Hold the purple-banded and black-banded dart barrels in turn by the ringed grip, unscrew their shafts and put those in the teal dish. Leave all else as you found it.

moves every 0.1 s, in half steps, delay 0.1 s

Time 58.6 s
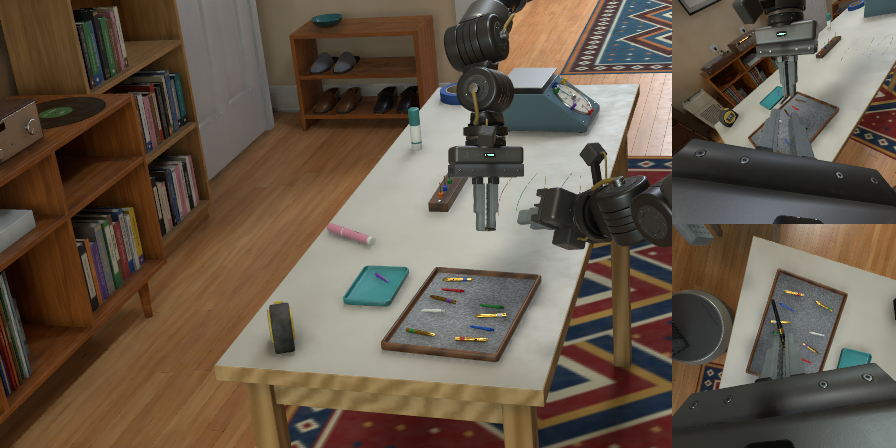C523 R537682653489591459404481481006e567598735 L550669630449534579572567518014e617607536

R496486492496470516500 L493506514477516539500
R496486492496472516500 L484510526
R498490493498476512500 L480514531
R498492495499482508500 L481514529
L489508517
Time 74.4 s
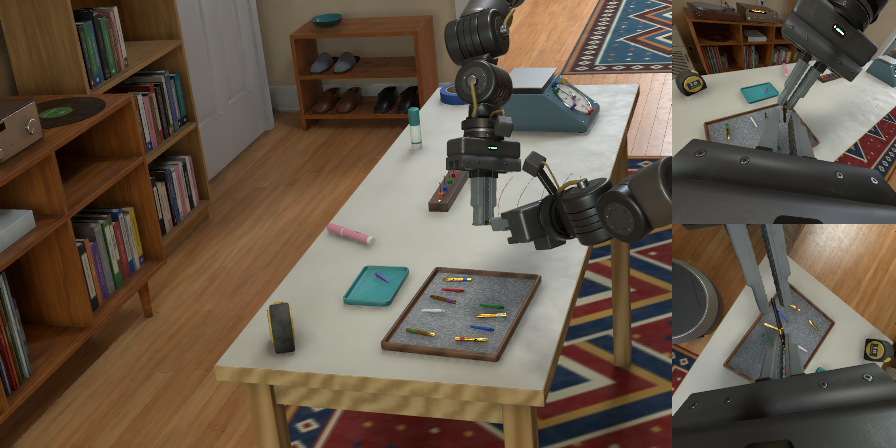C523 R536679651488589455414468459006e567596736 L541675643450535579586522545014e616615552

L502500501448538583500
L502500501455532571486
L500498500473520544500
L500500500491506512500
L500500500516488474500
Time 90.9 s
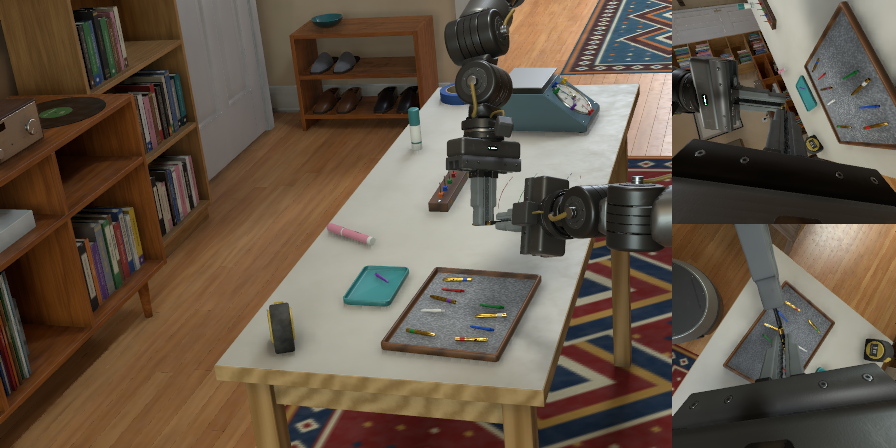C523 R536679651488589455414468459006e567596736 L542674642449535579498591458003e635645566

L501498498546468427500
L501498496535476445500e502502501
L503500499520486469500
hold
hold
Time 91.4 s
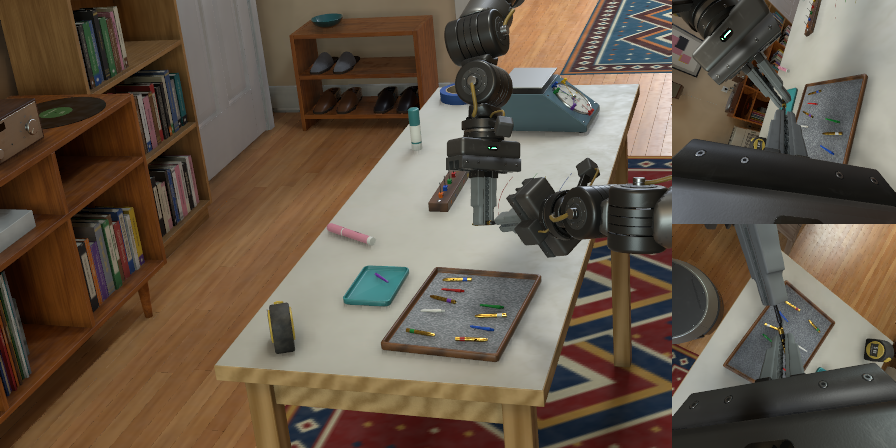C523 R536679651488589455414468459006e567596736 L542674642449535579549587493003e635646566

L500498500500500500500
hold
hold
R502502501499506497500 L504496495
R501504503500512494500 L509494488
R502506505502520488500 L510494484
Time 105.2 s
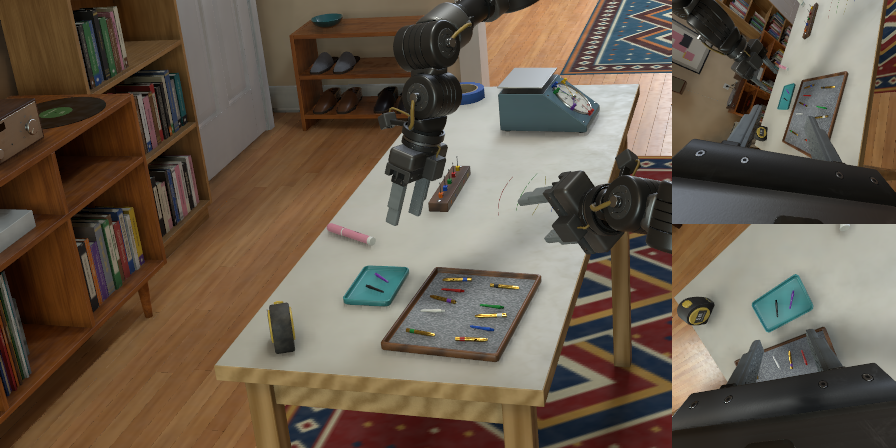C523 R505686681470595501556517581060e562600726 L553667625449535579549587493060e646652551

done
